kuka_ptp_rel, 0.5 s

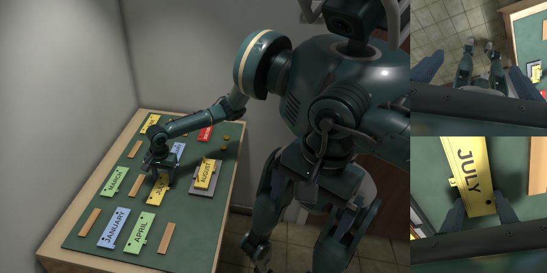R joints -23 28 24 104 34 -91 -46, 251 -461 27, 0 2 -100, 52 -85 -1, 49. L joints 110 35 -83 118 113 -98 86, 339 98 438, 0 0 -100, 0 -100 0, 110. Torso joints 487. Base. Camera 678 199 862, -54 -55 -64, -70 71 -2

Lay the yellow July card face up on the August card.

R: PTP_REL {A1 -4.47, A2 0.08, A3 4.10, A4 9.11, A5 2.52, A6 -5.33, A7 2.13}
R: GRIP(42.7)
L: PTP_REL {A1 0.01, A2 0.05, A3 0.02, A4 0.07, A5 0.02, A6 0.01, A7 0.02}
